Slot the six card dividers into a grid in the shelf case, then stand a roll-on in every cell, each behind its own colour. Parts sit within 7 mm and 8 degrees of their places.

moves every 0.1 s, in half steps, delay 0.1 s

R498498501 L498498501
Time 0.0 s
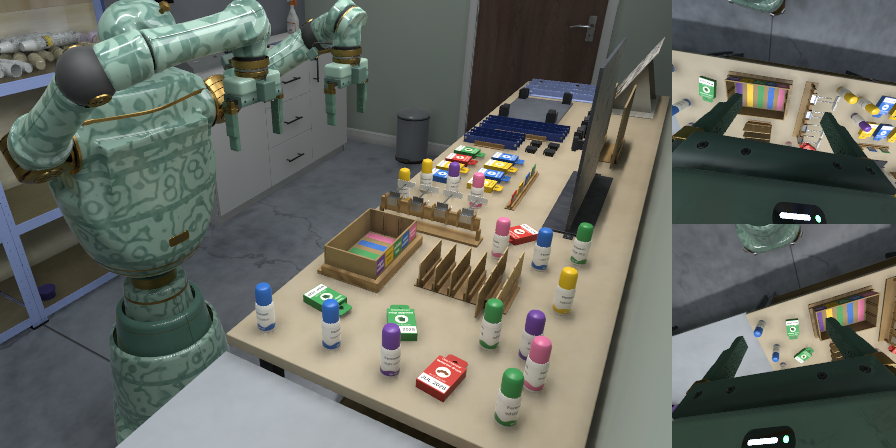C529 R460591506500600500559500581110e400547466 L506596561500600500558499581110e486560628

R498492501 L498492501
R497478503e492472508 L496478501e492476502
R497462503e486450516 L497462503e488454503
R495448503499500498500e486444518 L495448503499500498500e488446501
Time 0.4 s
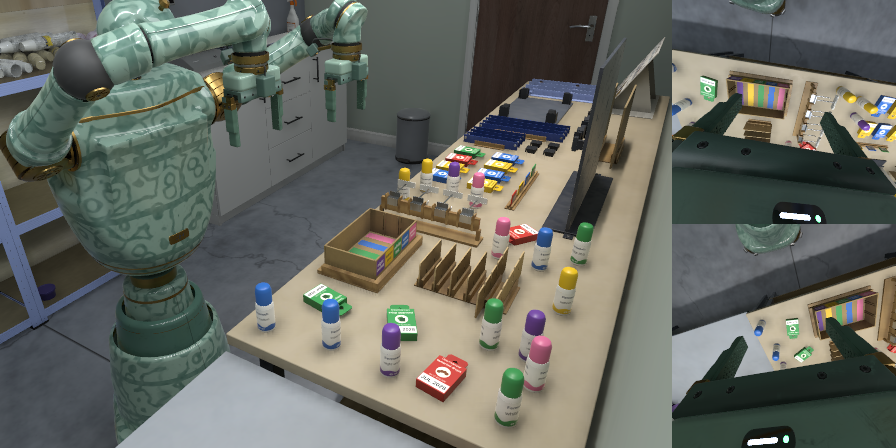C529 R460587506500600500559500581110e399545467 L506592561500600500558499581110e485557628

R496446501e488448518 L496448501e487446497
R501454498e490454517 L501454498e489450497
R503464497e495460514 L501462498e493458498
R502470499e496464509 L500470500e496462499
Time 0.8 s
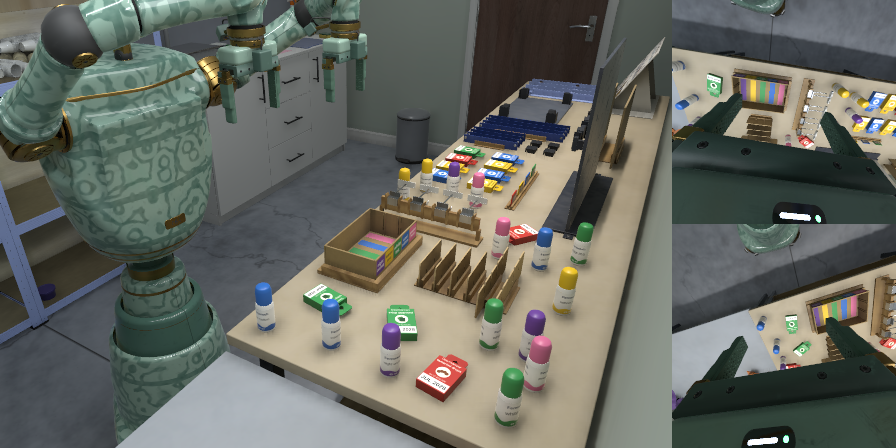C529 R460576506500600500559500581110e396533471 L506581561501600500558499581110e482545628

R500480500e499472504 L500480500e498468499
R500494500 L502494499500500500500
L501500498
hold
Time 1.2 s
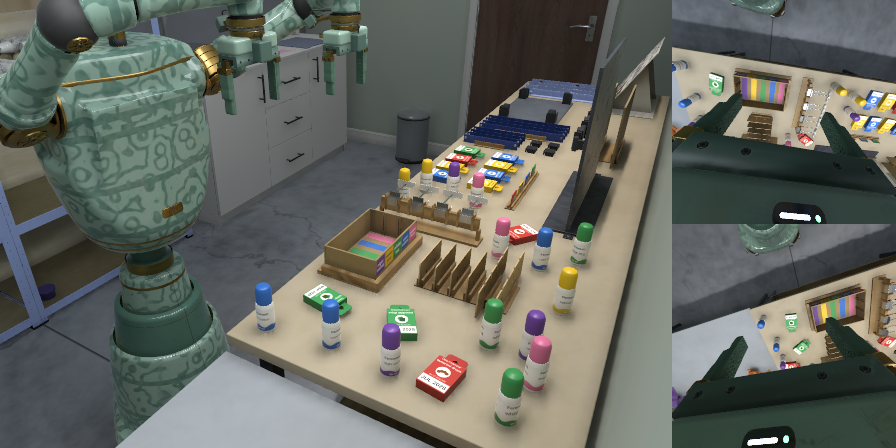C529 R460573506500600500559500581110e396527472 L506579561501600501558499581110e482539627

R498496501500500500500
hold
R492504494500502500460 L499504496500504500460
R482516478500508500460 L503520487500510500460
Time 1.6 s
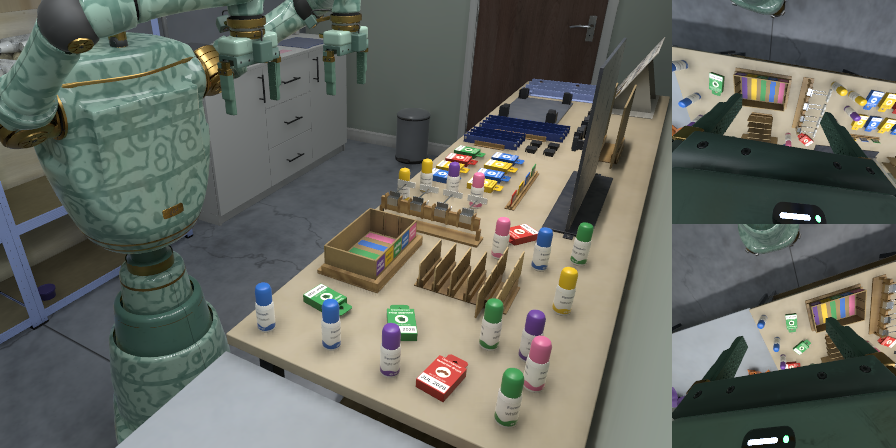C529 R460573506500600500559500581109e396528472 L506578561501600500559499581108e482539627

R466528459500516500460 L507536473500518500460
R452540443500522500481 L510552460501528502460
R443548432501526502500 L510562452499534502469
R440550429501526502500 L511566449498536501500
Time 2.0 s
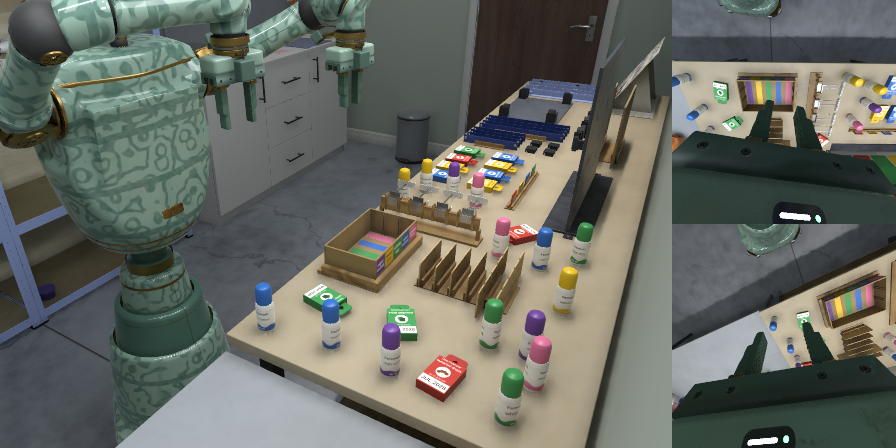C529 R452581495500600500569500572050e390530462 L508588554500600501572500570022e485543623

R440550431500526500500 L514566451498536499500
R438550432500528500500 L512566453498534501500
R440550431501528502500 L512566453498534501500
R440550431501526502500 L514566451498536499500
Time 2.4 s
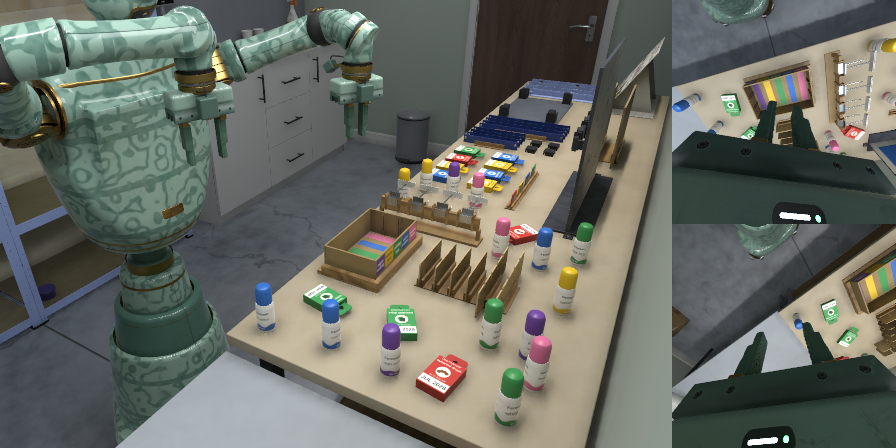C529 R439592480500600500583500556050e376536446 L511603543499600501588501548022e491551614

R440550431500526500500 L514568451498536499500
R440550431500526500500 L514566451498534499500
R440550431501528502500 L512566451499534498500
R443550432501528502500 L512566451499536498500
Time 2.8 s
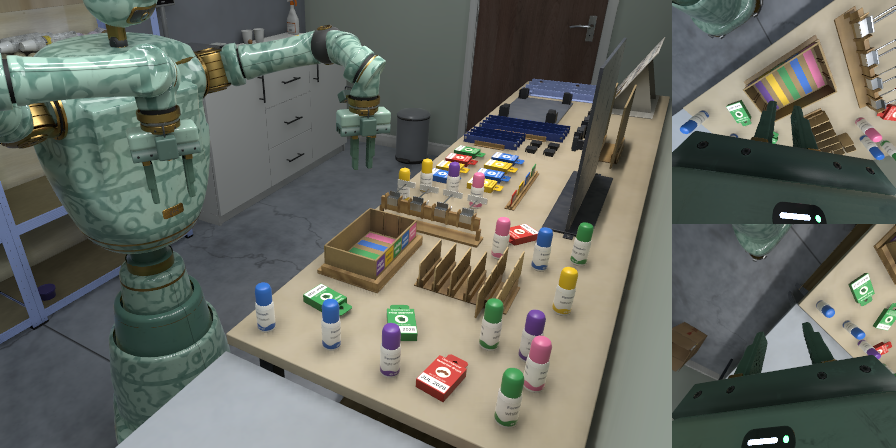C529 R425604464500600501592499538050e360545436 L515618532499600500597501523022e494561603

R442550431498526501500 L513560455498532499500
R442550431498526501500 L510548466498524501500
R441550433500526500500 L505528480498516501500
R441550433500526500500 L502510491
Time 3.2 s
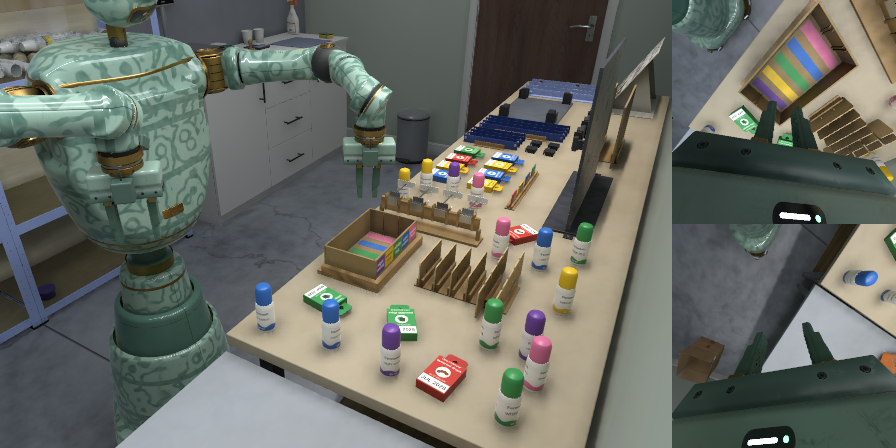C529 R413616448500600501598500518050e344553431 L517631524499600501600501501022e495570593

R441550433498526501500 L501502498499502498500
R443550432498528501500
R448546437500524500500
R460536451501518502500
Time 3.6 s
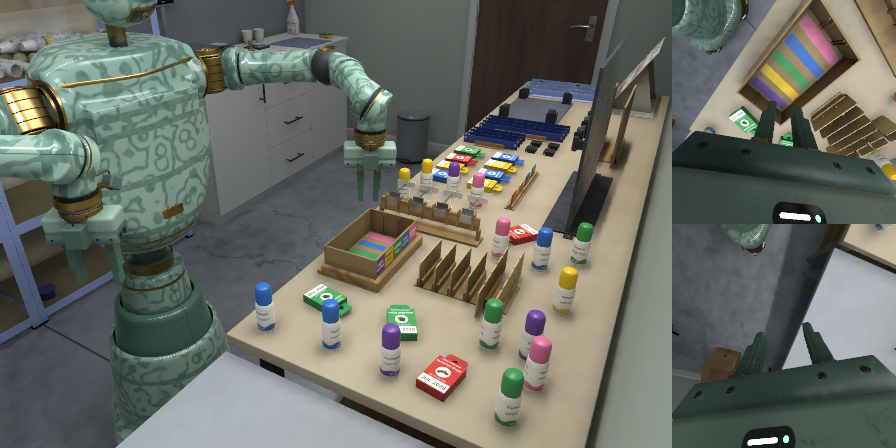C529 R399627433500600501600500497050e328562430 L517632523499600500600501499022e495571591

R473522470499512502500
R488508487498506501500
L499498502
hold
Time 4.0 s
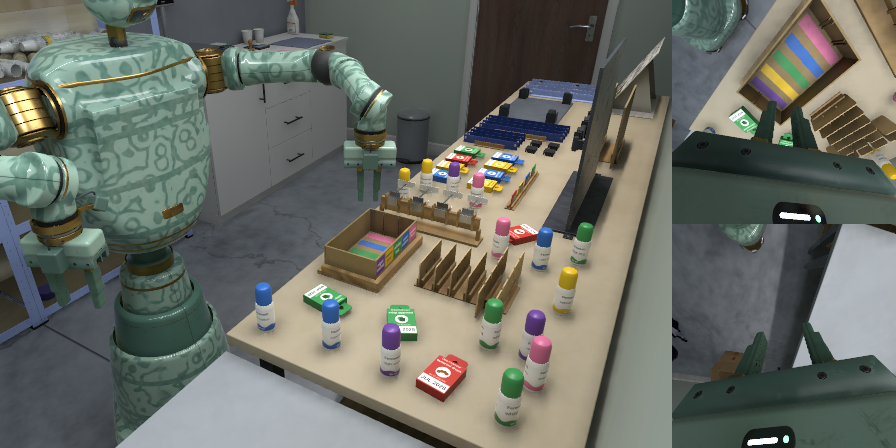C529 R395631427500600501599500490050e323566431 L517631523499600500600501499022e495571591

hold
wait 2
R501496502
hold
hold
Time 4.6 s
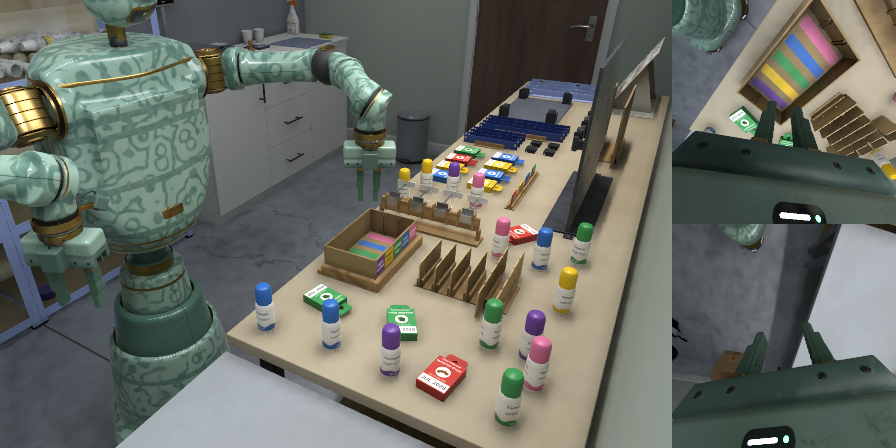C529 R395631427500600500599500490050e323566431 L517631523499600500600501499022e495571592

hold
B500502499
B502507495
B505515489
B507524483
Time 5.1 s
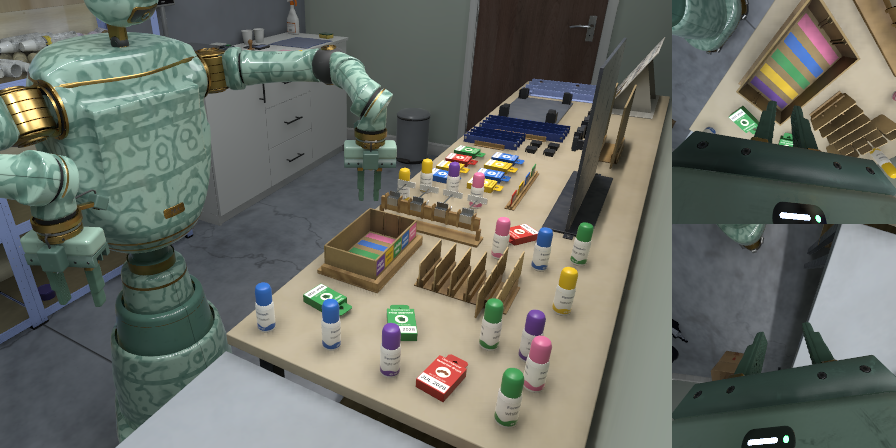C529 R395631428500600500599500489050e323566432 L518631523500600500600500498022e496571592

B509532477
B512539472
B514546468
B516552464
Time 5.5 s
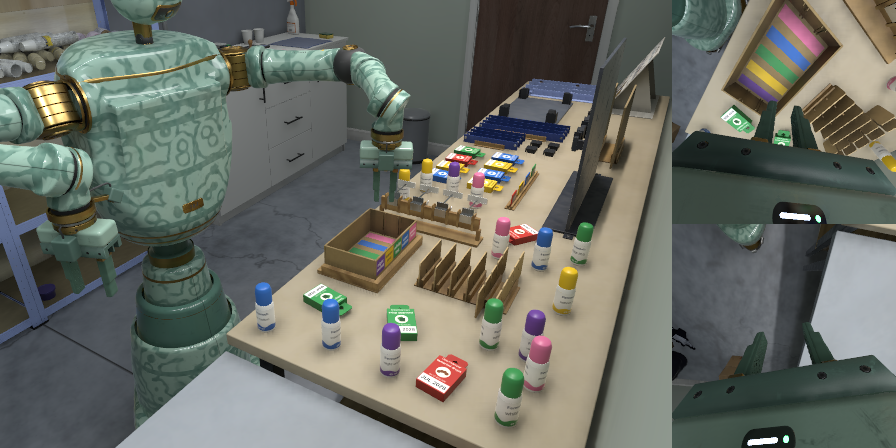C529 R398631436500600500598500481050e326566444 L528631521500600500600500490022e509571591

B517556460
B519560457
B520563455
B521564454
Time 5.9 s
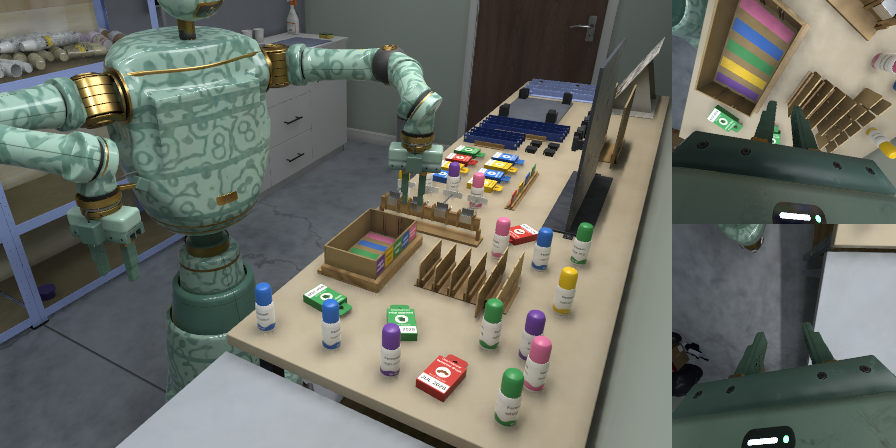C529 R404631448500600500595500469050e333566465 L544631516500600500597500478022e533571588

B521565453
B520564454
B520562455
R498500501 B519560457
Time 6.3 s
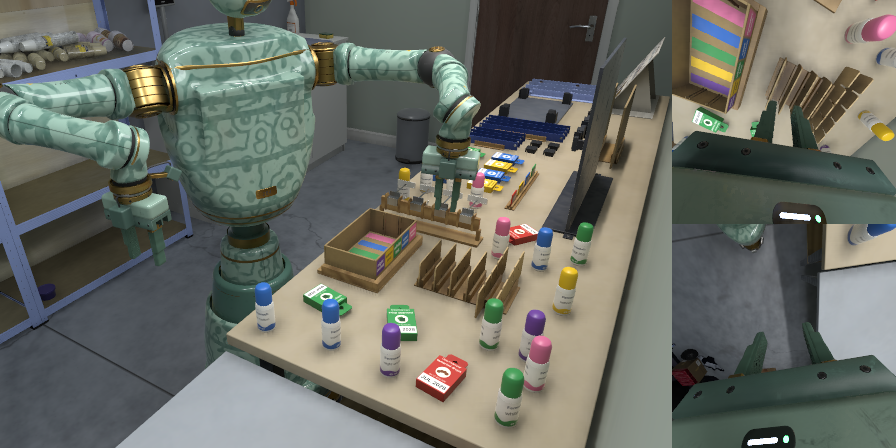C529 R412631461500600500590500455050e344566487 L561631508500600500593501464022e560571581

B517556460
B516551464
L498498501 B514545468
B511539473
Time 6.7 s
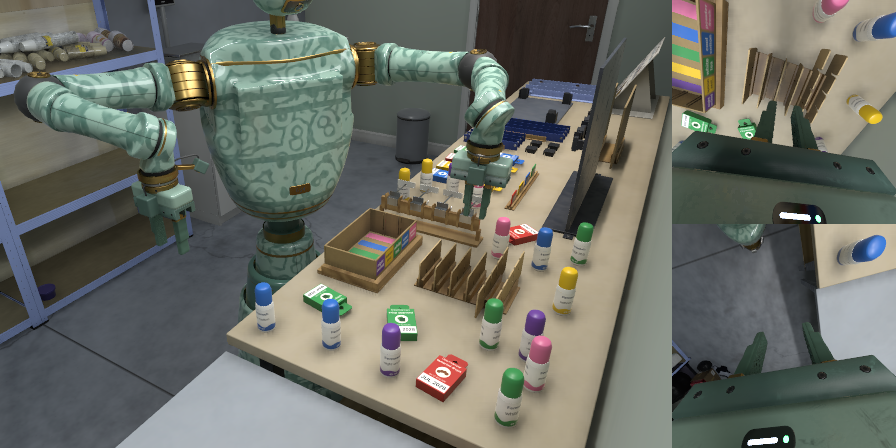C529 R421631471500600500584500445050e357566506 L574631499500600500588501453022e583571572

B509532478
B507524483
B505515489
B502506495
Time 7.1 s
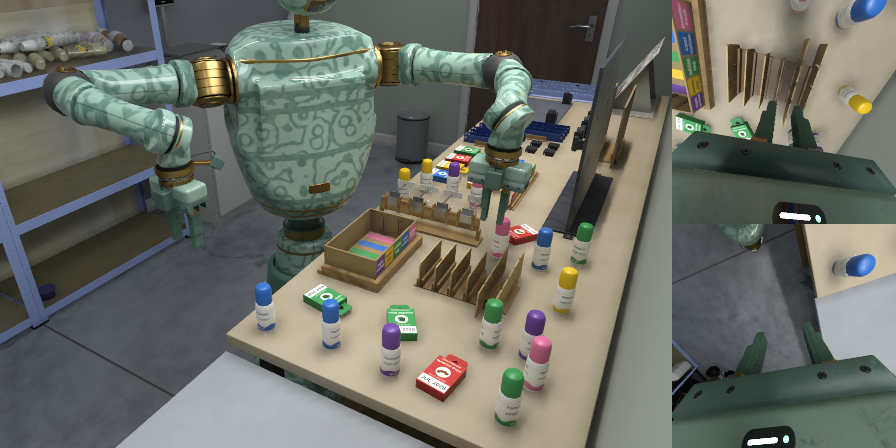C529 R426631475500600500580500440050e366566516 L581632494500600501585501447022e595571565

hold
hold
hold
hold
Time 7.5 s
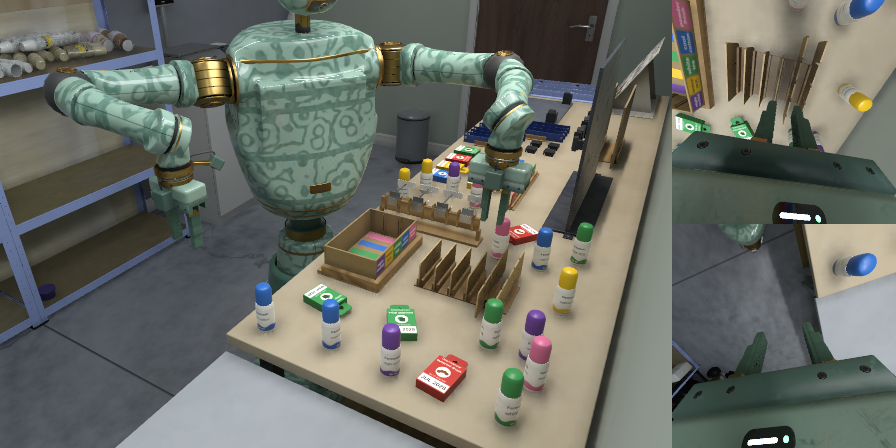C529 R425631476500600500580500439050e366566517 L580631494500600501585500447022e597571564

hold
hold
L504516493
L510538485499500498500
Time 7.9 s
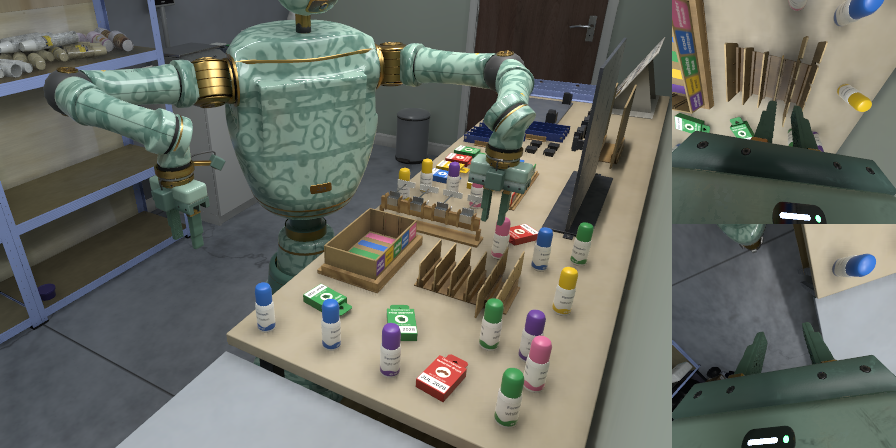C529 R426631476500600500580500439050e366566517 L581632494500600500585500447022e597571564

L511562480
L512578482501498498500
L508570490
L503550495
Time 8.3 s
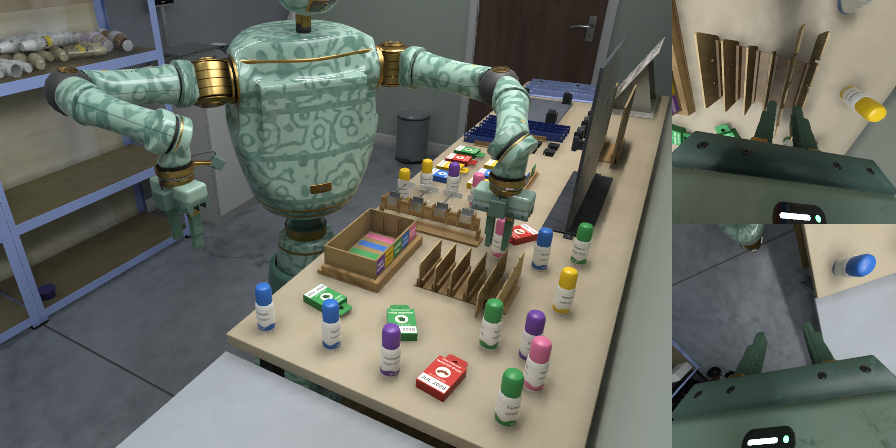C529 R426631476500600500580500439050e366566517 L583646490501600502585500448022e593579560

L502524499
L501506502
hold
hold
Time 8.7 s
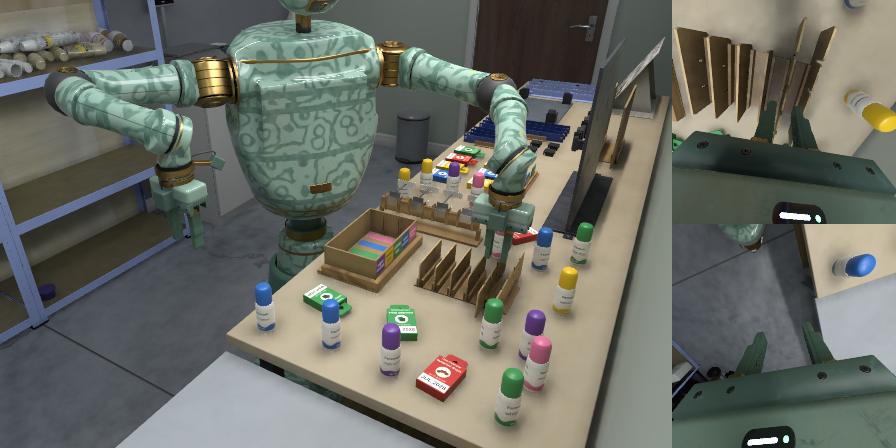C529 R426631476500600500580500439050e366566517 L583651489501600501585500447022e592583559

hold
hold
hold
L501498502
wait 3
L500528500
L500554500
L501554502498500501500
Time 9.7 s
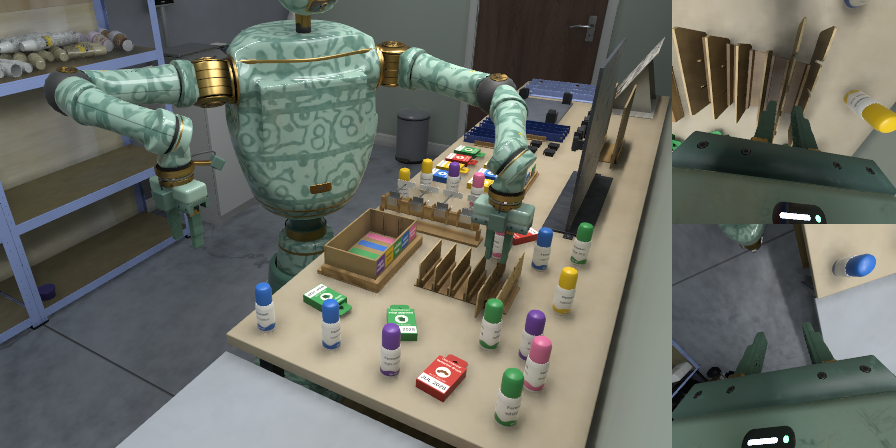C529 R426631476500600500580500439050e366566517 L584653489502600501585499447022e592584559

L500538500
L500520500
hold
hold
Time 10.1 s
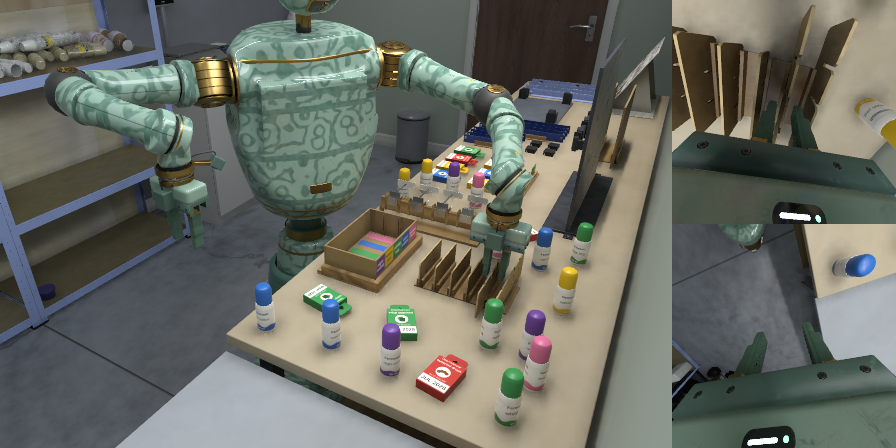C529 R426631476500600500580500439050e366566517 L584662489501600501585499447022e590589559

L501498502499500498478
hold
L500498500500500500500
hold
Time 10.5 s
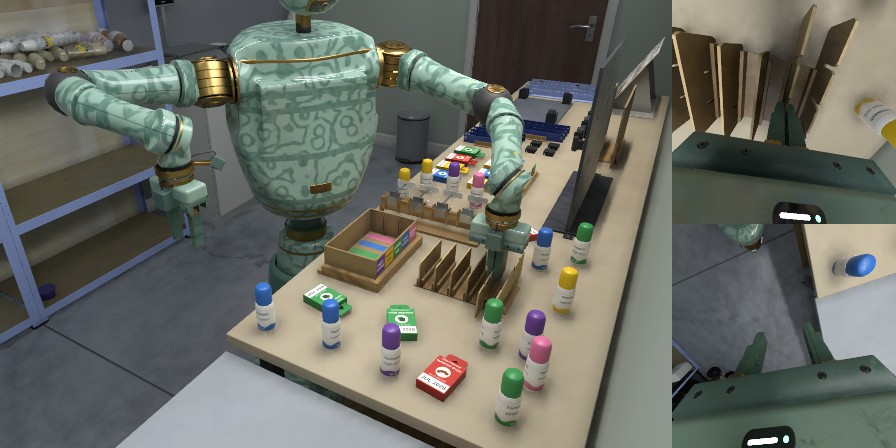C529 R426631476500600500580500439050e366566517 L584662490502600500585498447002e591589559

L500496500
L501480502
L501458502
L501432502
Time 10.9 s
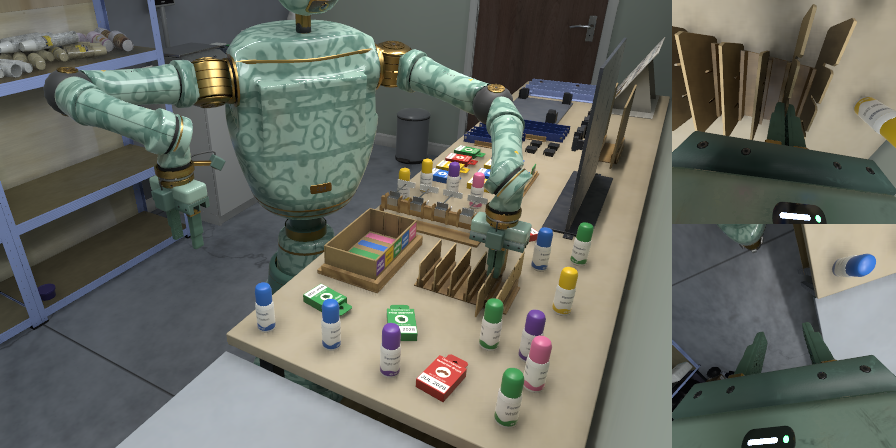C529 R426631476500600500580500439050e366566517 L584661489502600500585499447002e591588559

L498410501e511446503
L495398503
L486400510502502499500
L462422527
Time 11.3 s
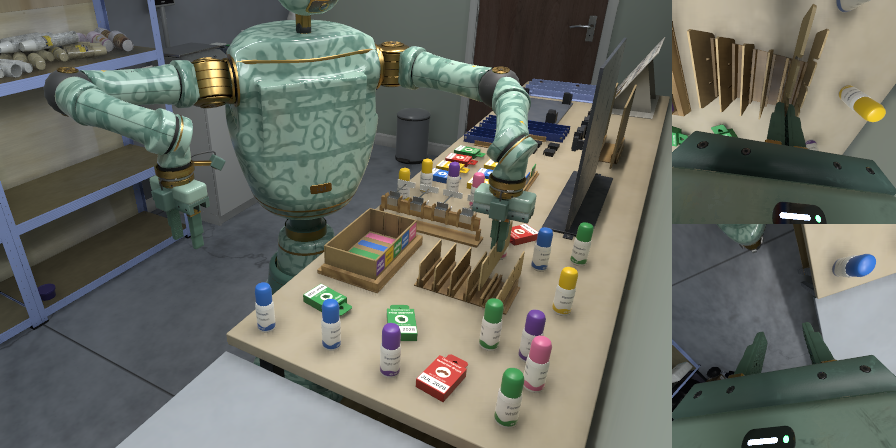C529 R426631476500600500580500439050e366566517 L583642490502600500585498447002e594577561

L437448542
L420472550
L412490557
L408500558
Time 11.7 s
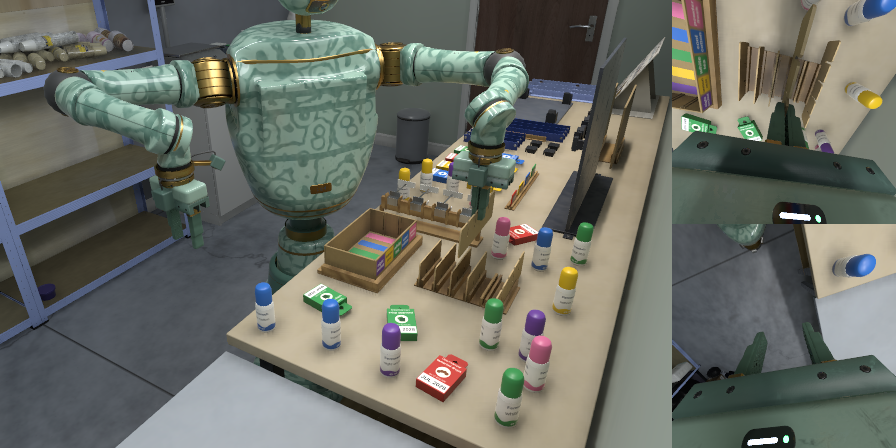C529 R426631476500600500580500439050e366566517 L571630497502600500585498447002e597569564

L408502558
L408500560
L408500560
L408500558
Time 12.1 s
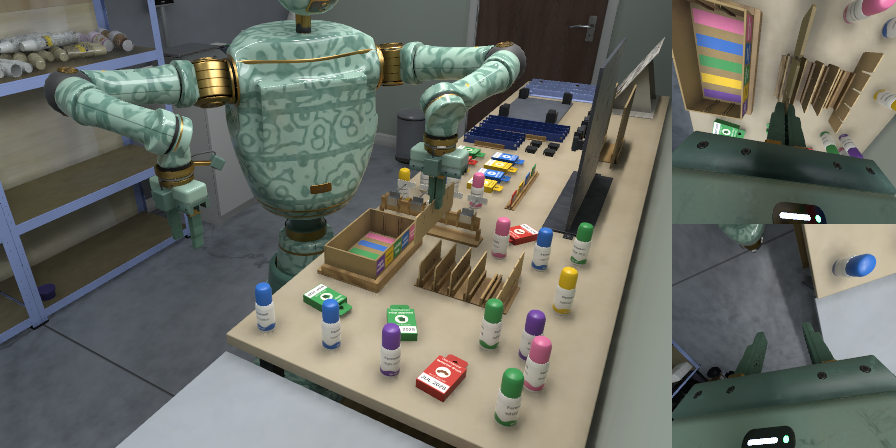C529 R426631476500600500580500439050e366566517 L551630509502600500585498447002e596566564

L408500558
L408500558
L410504557
L419518553
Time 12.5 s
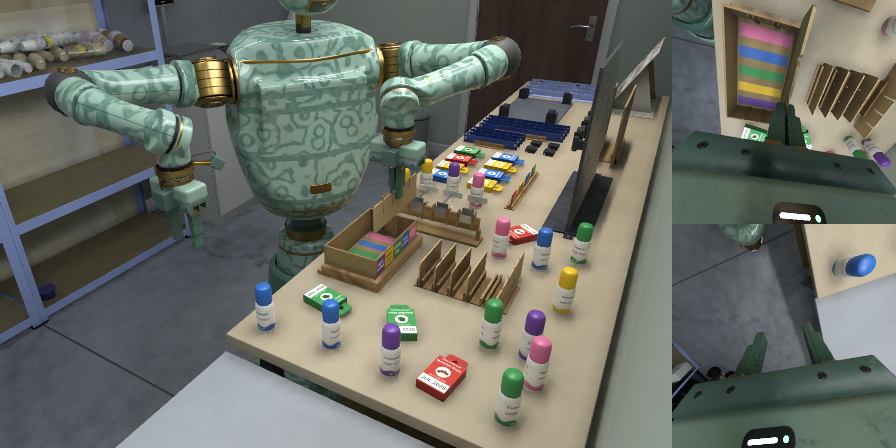C529 R426631476500600500580500439050e366566517 L531630521502600500585498447002e590561559

L435532542
L461544525
L484546510
L497528503
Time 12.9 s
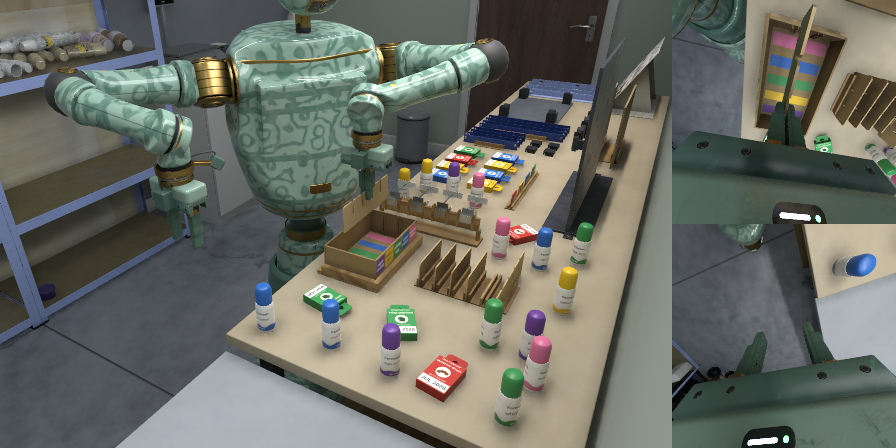C529 R426631476500600500580500439050e366566517 L516636530502600500585498447002e582563552

L500508500500498500500
hold
hold
L500510500
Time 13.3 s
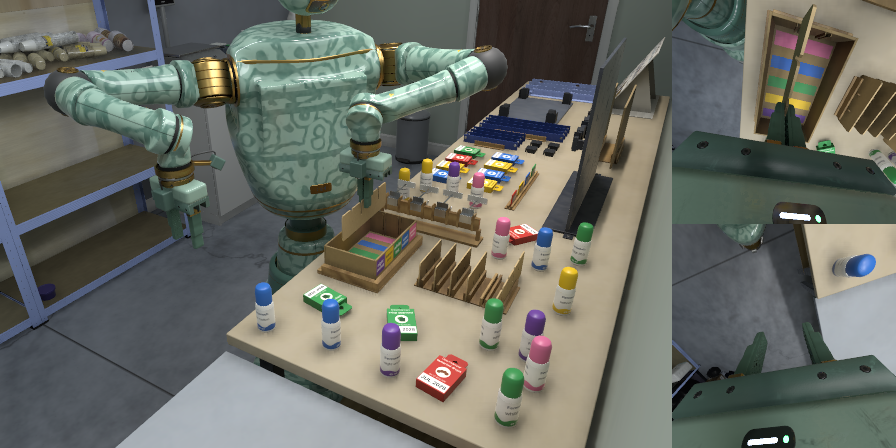C529 R426631476500600500580500439050e366566517 L516640530502600500585499448002e582566551

L498520499499502502500
L498524499
L500524500
L501526502
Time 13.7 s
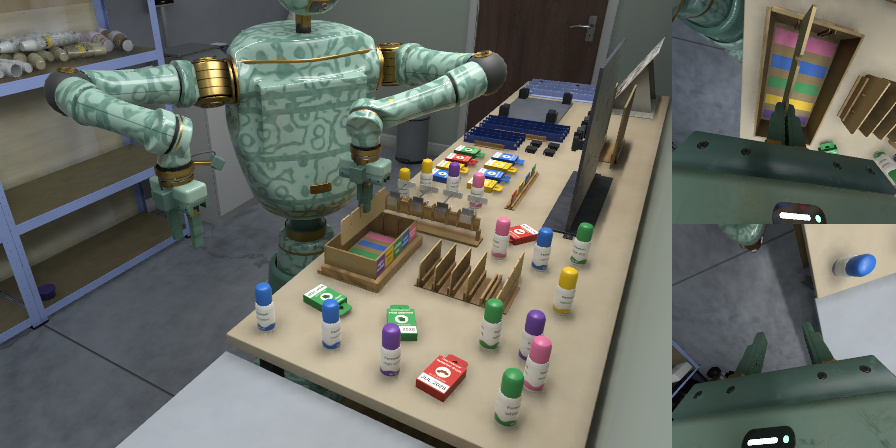C529 R426631476500600500580500439050e366566517 L516644530501600500585499447002e582569550

L499528502
L500536500
L500548500
L500552500
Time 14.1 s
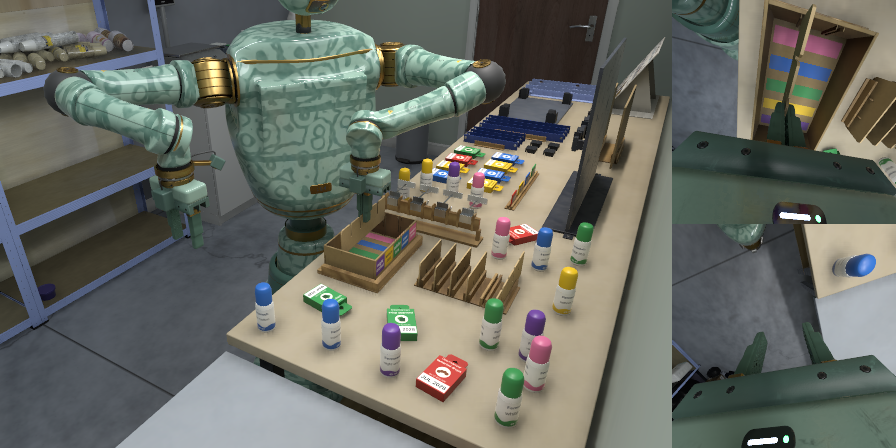C529 R426631476500600500580500439050e366566517 L516651530501600500585499447002e581574550

L500548500500498500500
L500534500
L498518501
L499508502
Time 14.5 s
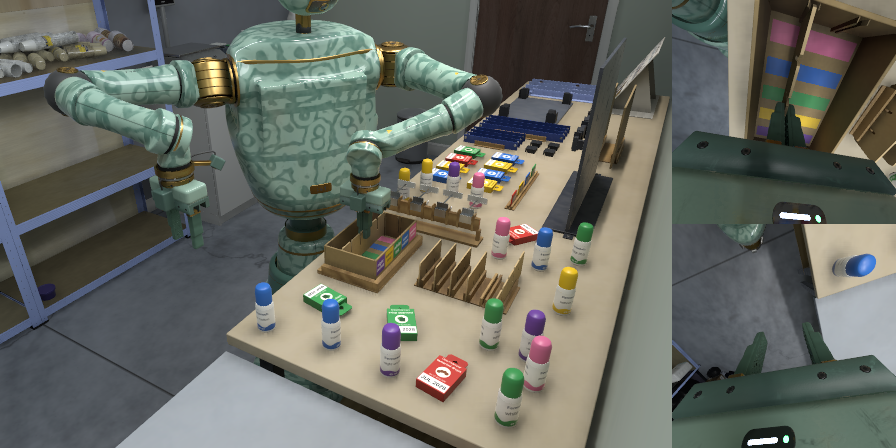C529 R426631476500600500580500439050e366566517 L516661530501600500585499447002e580581549

hold
hold
L501502502501500502520
hold
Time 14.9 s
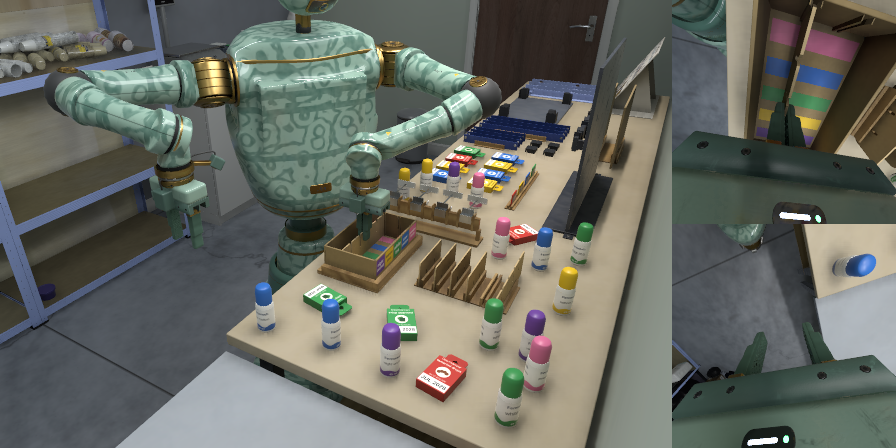C529 R426631476500600500580500439050e366566517 L516662530501600500585499447002e580582549

hold
hold
L500486500
L500466500
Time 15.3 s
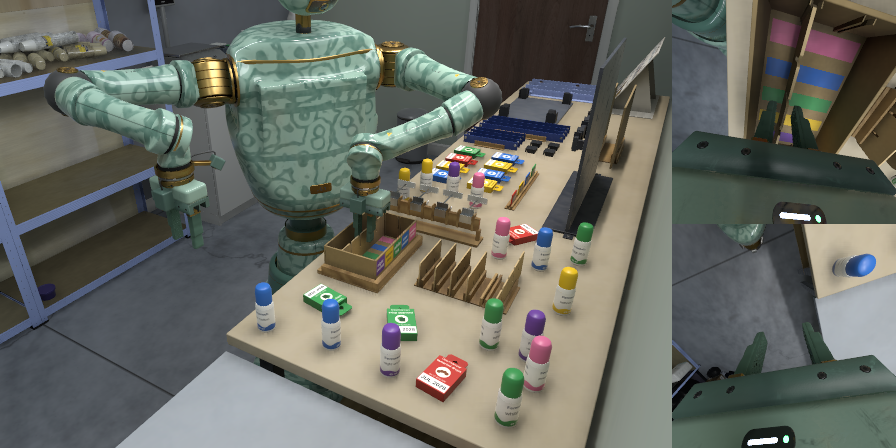C529 R426631476500600500580500439050e366566517 L516662530501600500585500447022e581582550

L501438502
L502412501499502498500
L516414491
L539438475
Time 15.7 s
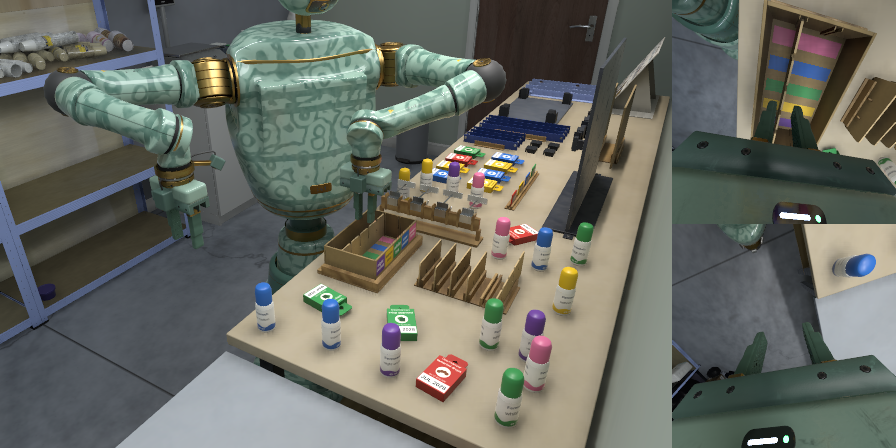C529 R426631476500600500580500439050e366566517 L516647530501600499585499447022e582572550

L562466463
L580486452
L587498448
L589500445
